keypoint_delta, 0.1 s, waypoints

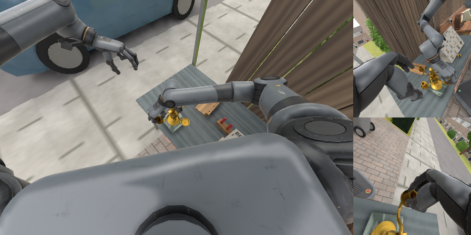R -101 625 270, 4 100 1, -91 4 -41, 20, tips 17 30 123, 25 65 124, 6 67 125, -13 42 57. L -223 387 410, 24 95 -21, -96 20 -19, 67, tips 17 -5 124, 27 -88 125, 6 -88 125, -13 -41 67. Base. Head -11 66. Camera 835, 0 91 41, 100 0 0

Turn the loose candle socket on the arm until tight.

R502502500488500488511499513t501509497i500495499m500494498r500500499 L501501501494500499503500500t500500500i500500500m500500500r500500499 B500500499
